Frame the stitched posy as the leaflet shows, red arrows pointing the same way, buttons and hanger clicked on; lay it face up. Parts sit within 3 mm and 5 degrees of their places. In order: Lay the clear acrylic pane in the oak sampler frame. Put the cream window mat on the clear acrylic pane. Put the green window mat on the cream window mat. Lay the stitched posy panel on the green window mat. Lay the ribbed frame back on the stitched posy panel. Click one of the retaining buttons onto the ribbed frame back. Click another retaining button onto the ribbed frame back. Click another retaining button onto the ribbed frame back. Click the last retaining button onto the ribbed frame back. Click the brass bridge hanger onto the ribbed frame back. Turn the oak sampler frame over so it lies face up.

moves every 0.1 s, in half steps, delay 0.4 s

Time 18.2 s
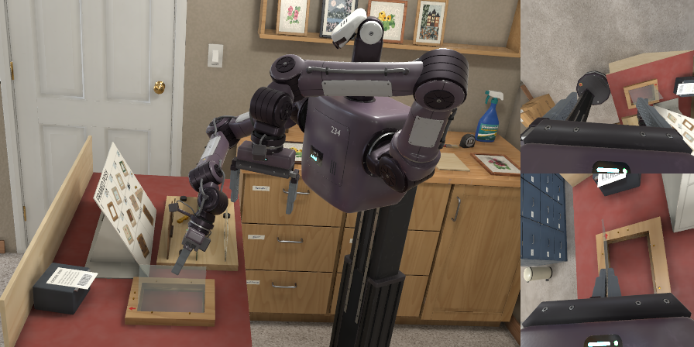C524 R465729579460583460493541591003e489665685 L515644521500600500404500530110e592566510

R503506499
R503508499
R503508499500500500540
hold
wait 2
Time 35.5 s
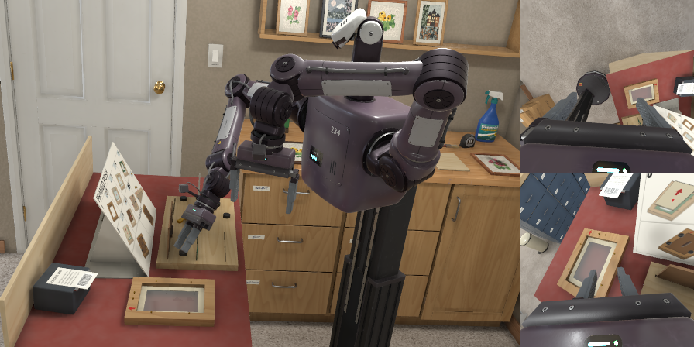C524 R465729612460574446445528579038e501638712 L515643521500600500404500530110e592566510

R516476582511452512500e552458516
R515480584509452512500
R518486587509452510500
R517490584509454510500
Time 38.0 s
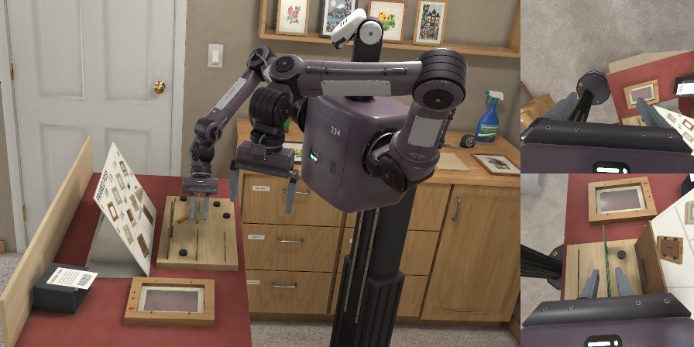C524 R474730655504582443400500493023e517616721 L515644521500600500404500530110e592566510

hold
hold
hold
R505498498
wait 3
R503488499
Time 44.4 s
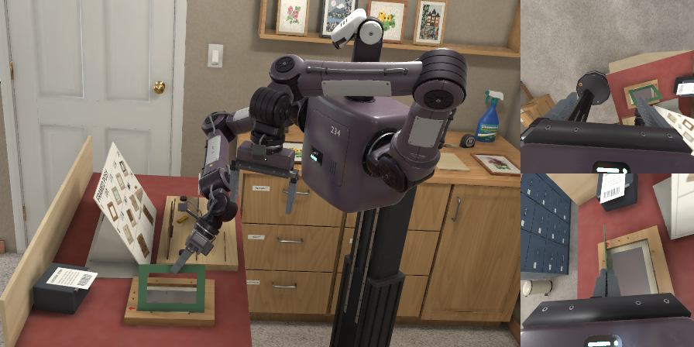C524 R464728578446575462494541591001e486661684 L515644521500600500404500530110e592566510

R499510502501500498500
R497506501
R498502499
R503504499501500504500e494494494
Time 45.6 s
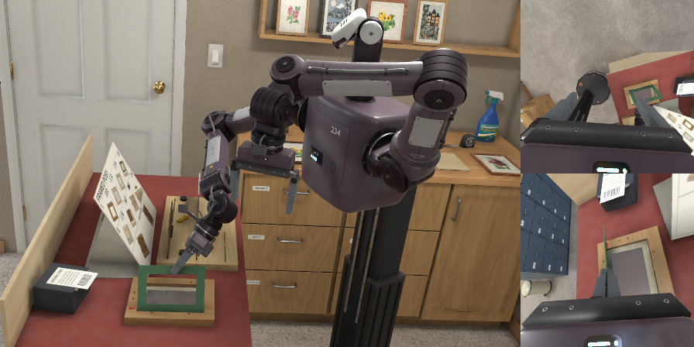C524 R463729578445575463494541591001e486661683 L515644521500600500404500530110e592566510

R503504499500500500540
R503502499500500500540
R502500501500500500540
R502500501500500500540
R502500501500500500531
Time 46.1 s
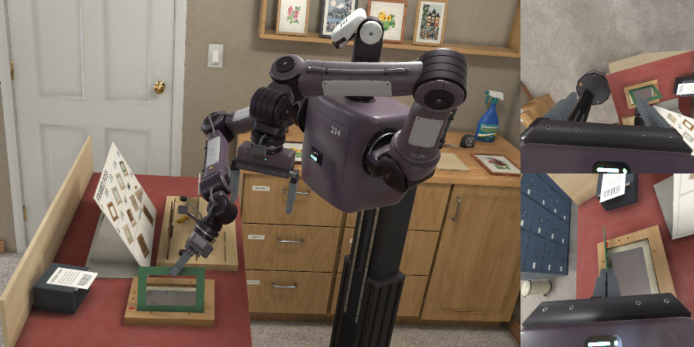C524 R463730578445575463494541591001e486661683 L515644521500600500404500530110e592566510

hold
hold
hold
R502502507
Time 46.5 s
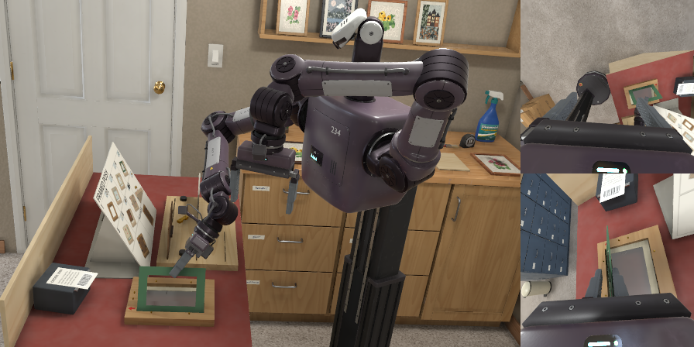C524 R463730577445575463494541591025e485661683 L515644521500600500404500530110e592566510

R501506515
R501514526
R501518534
R499522534
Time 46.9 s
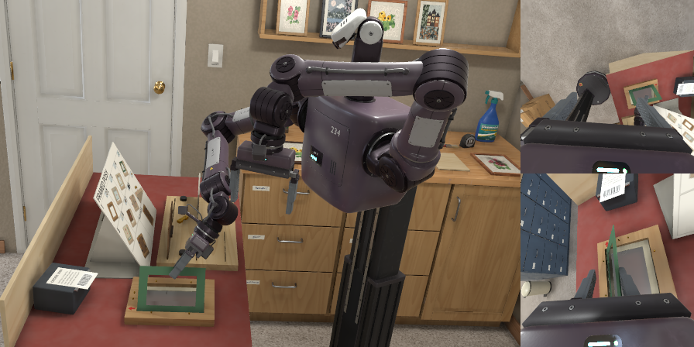C524 R464730577445575463494541591042e486661683 L515644521500600500404500530110e592566510

R500526530
R499532527
R501534522
R502534518
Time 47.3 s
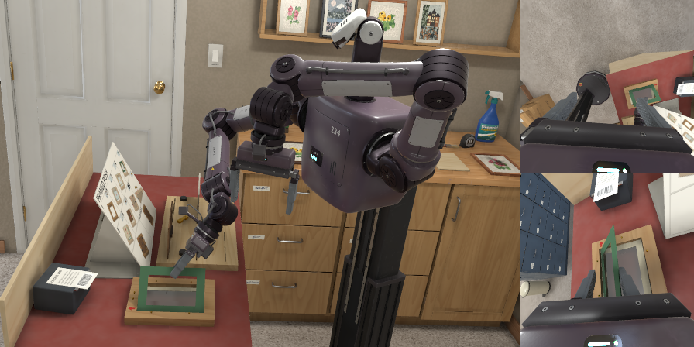C524 R463733582445575463494541591042e486659687 L515644521500600500404500530110e592566510

R501530515
R500526511
R504522508e496502494
R502514511
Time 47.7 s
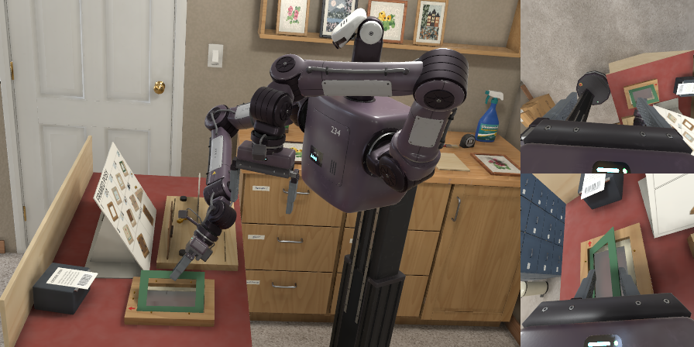C524 R463740588445575463494541591042e488658689 L515644521500600500404500530110e592566510

R501504515
R502502518
R503500516
hold
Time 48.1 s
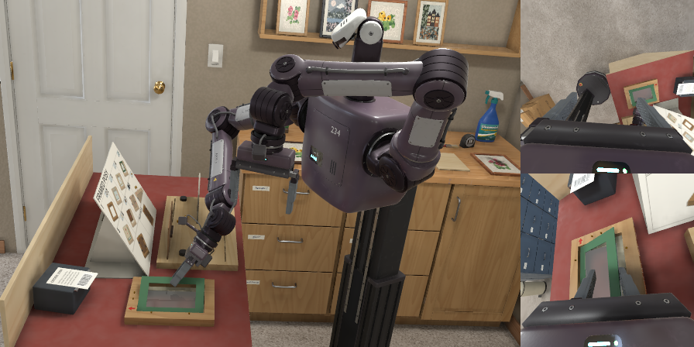C524 R463746591445575463494541591042e488659689 L515644521500600500404500530110e592566510

hold
hold
R502490511500500500496
R503482529
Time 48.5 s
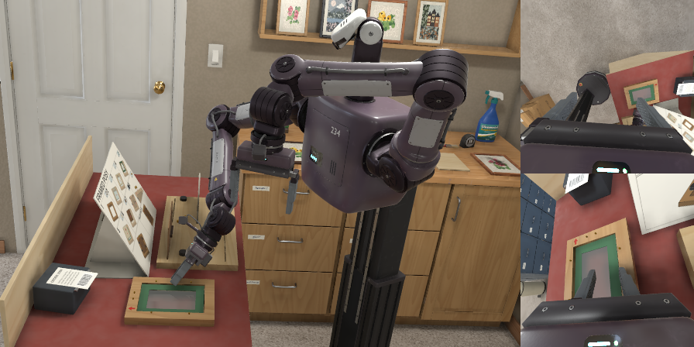C524 R462747594445575463494541591042e489658691 L515644521500600500404500530110e592566510

R503472552 L504498501
R504466573
R505464589502496501500
R505466595502490501500
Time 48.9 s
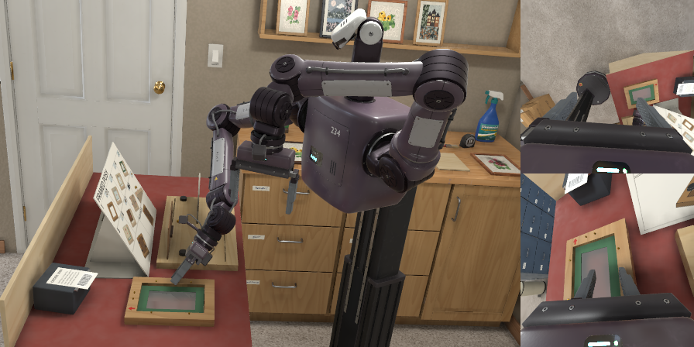C524 R463747595445575463494541591042e489657692 L515644521500600500404500530110e592566510

R505468595505480504500
R505468593509472505500
R507470594511464506500
R509472594511458506500
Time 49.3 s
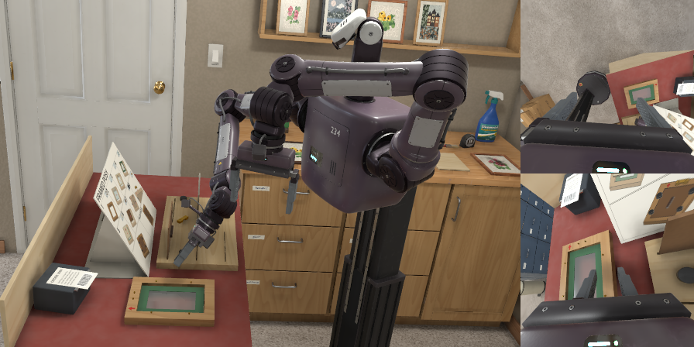C524 R463740610445575463493540591038e495647705 L515643521500600500404500530110e592566510

R509472594513454505500
R508472596513454505500e567438521
R508474596513456507500
R508474596513456507500
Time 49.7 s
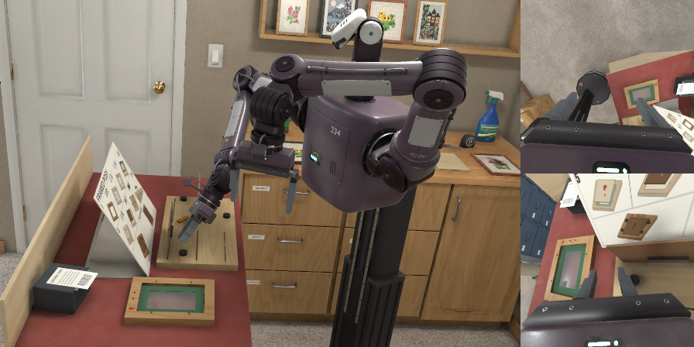C524 R463733631451576456473534590038e509629718 L515643521500600500404500530110e592566510

R510476597513454507500
R510476597513454507500
R510478597513456507500
R510478599513456507500
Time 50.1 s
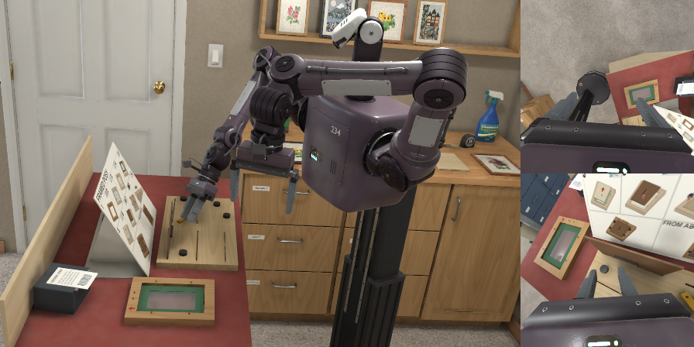C524 R465727653464578449442524578038e524614723 L515643521500600500404500530110e592566510

R509480601513454505500
R509482601515454505500
R510484599514456507500
R510486599513456507500
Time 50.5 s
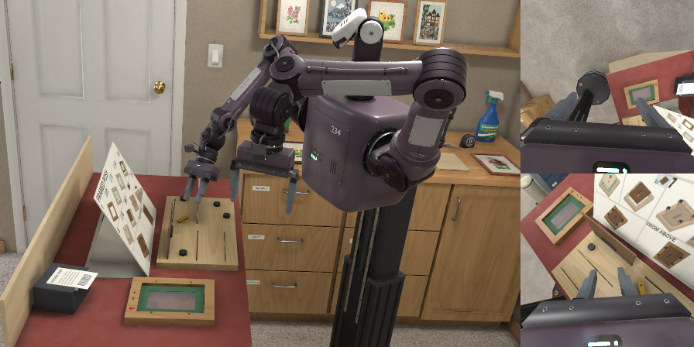C524 R466722675478582447418514555038e530605723 L515643521500600500404500530110e592566510

R509494594513458507500
R509504582511462506500
R507508558509470503500
R505510534506480502500
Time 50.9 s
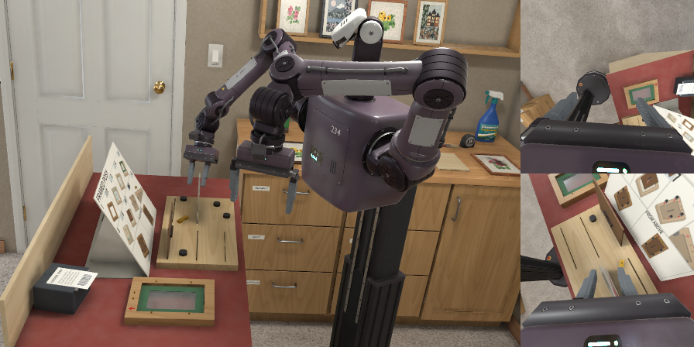C524 R468719697492587451403505525038e528600720 L515643521500600500404500530110e592566510

R505506515
R505500504502498501500
hold
hold
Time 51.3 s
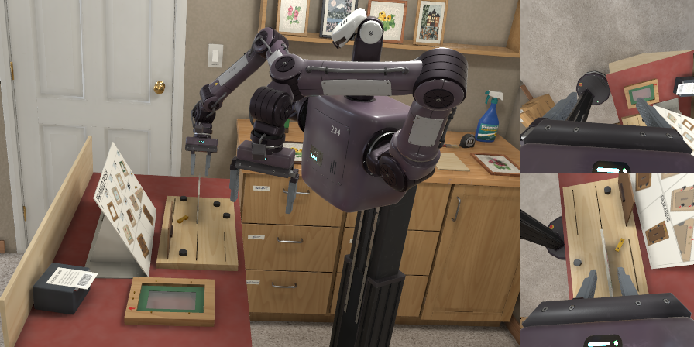C524 R469719715502590456400501497038e521600718 L515643521500600500404500530110e592566510

R502510494
R500524489502500501500
R502536484
R503540480501500503462
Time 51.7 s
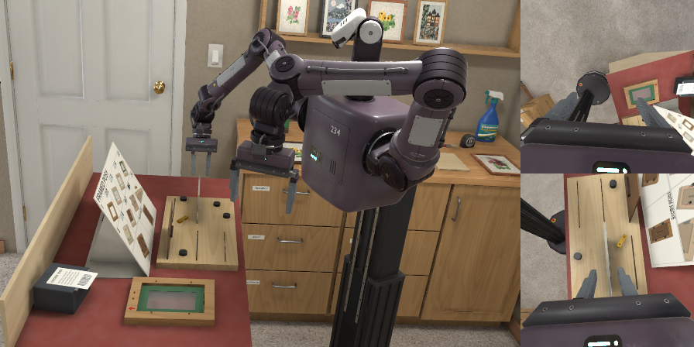C524 R469720717503590458400500493038e519600718 L515643521500600500404500530110e592566510

R504532482
R504520489
hold
hold
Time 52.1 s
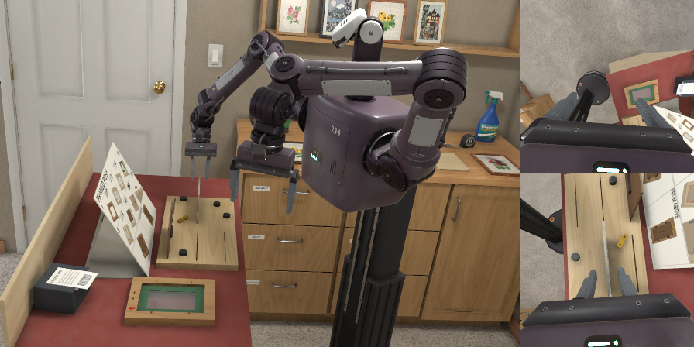C524 R469725715503591458400500493038e518603718 L515643521500600500404500530110e592566510

R503498499
hold
hold
R503498499
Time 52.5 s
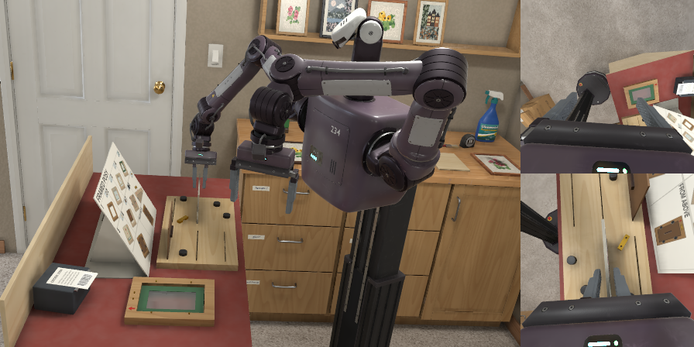C524 R469730712503591458400500493015e517606719 L515643521500600500404500530110e592566510

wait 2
R503488499
R503474497
R503456486
R503446467
R503450437498500499500
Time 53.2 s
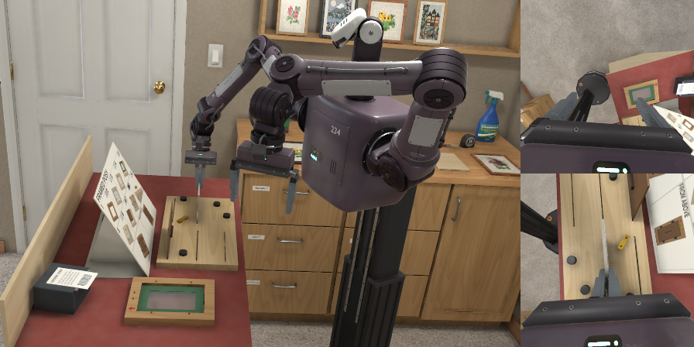C524 R469730712503591458400500493004e517606719 L515643521500600500404500530110e592566510

R503462414
R499474400498504499500
R498484397497510497500
R500492398495518496500
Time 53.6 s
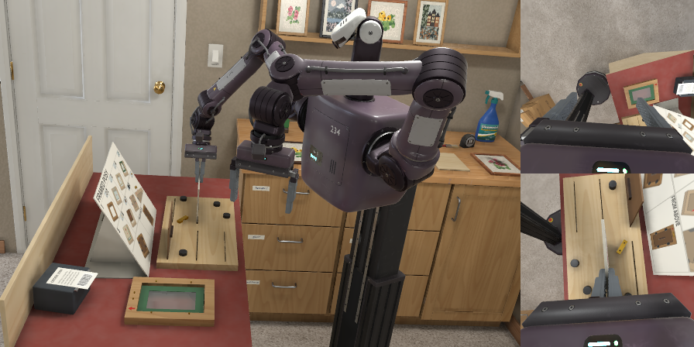C524 R469722709502591459400499493004e520600718 L515643521500600500404500530110e592566510

R500494403493526495500
R501494407494532494500
R500496411493534491500
R500498411492536493500
